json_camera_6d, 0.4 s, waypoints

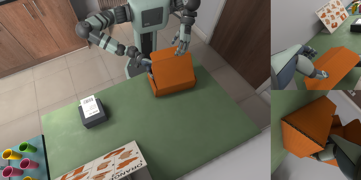R 104 -69 888, 13 94 -30, 98 -18 -13, 0, tips 14 33 104, 19 43 104, 4 46 103, -10 53 101. L 195 -207 794, -30 52 80, -12 -85 51, 64, tips 12 -1 104, 18 -77 105, 3 -77 105, -11 -78 102. Base. Camera 821, -9 -51 -86
{"right": {"position": [0.104, -0.069, 0.888], "rotation": [0.172, 0.280, 0.945, 0.976, -0.178, -0.125], "gripper": 0.000, "thumb": [0.014, 0.033, 0.104], "index": [0.019, 0.043, 0.104], "middle": [0.004, 0.046, 0.103], "ring": [-0.010, 0.053, 0.101]}, "left": {"position": [0.195, -0.207, 0.794], "rotation": [-0.947, -0.059, -0.315, -0.118, -0.850, 0.514], "gripper": 0.064, "thumb": [0.012, -0.001, 0.104], "index": [0.018, -0.077, 0.105], "middle": [0.003, -0.077, 0.105], "ring": [-0.011, -0.078, 0.102]}, "base": [0.000, 0.000, 0.000]}

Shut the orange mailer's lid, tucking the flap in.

{"right": {"position": [0.105, -0.068, 0.890], "rotation": [0.170, 0.278, 0.945, 0.976, -0.176, -0.124], "gripper": 0.000, "thumb": [0.020, 0.047, 0.098], "index": [0.017, 0.031, 0.098], "middle": [0.004, 0.045, 0.103], "ring": [-0.010, 0.054, 0.101]}, "left": {"position": [0.163, -0.192, 0.795], "rotation": [-0.888, 0.040, -0.459, -0.253, -0.874, 0.414], "gripper": 0.064, "thumb": [0.012, -0.001, 0.104], "index": [0.018, -0.077, 0.105], "middle": [0.003, -0.078, 0.105], "ring": [-0.011, -0.078, 0.102]}, "base": [0.000, 0.000, 0.000]}
